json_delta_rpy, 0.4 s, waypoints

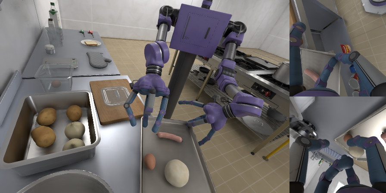R 901 -166 145, 68 14 -72, -18 98 2, 56, tips 0 -45 179, 48 0 179, -1 31 189, 27 0 122. L 684 50 20, -18 -58 -79, -83 52 -19, 0, tips 0 4 176, 116 0 177, 0 -16 177, -116 0 177. Camera 1248 -158 510, -81 -8 -58, -23 96 18

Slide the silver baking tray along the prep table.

{"right": {"position": {"x": 11.5, "y": 38.5, "z": -18.8}, "rotation": {"roll": -6.4, "pitch": -0.6, "yaw": 13.6}, "thumb": {"thumb_x": 0.0, "thumb_y": -0.2, "thumb_z": 0.0}, "index": {"index_x": 0.4, "index_y": 0.0, "index_z": 0.3}, "middle": {"middle_x": 0.0, "middle_y": 0.1, "middle_z": 0.0}, "ring": {"ring_x": -0.1, "ring_y": 0.0, "ring_z": -5.1}}, "left": {"position": {"x": -0.2, "y": 0.0, "z": 0.0}, "rotation": {"roll": 0.0, "pitch": 0.0, "yaw": -0.3}, "thumb": {"thumb_x": -1.0, "thumb_y": -13.9, "thumb_z": -9.9}, "index": {"index_x": -0.1, "index_y": 0.0, "index_z": 0.0}, "middle": {"middle_x": 1.7, "middle_y": 24.0, "middle_z": -16.0}, "ring": {"ring_x": 0.1, "ring_y": 0.0, "ring_z": 0.0}}}
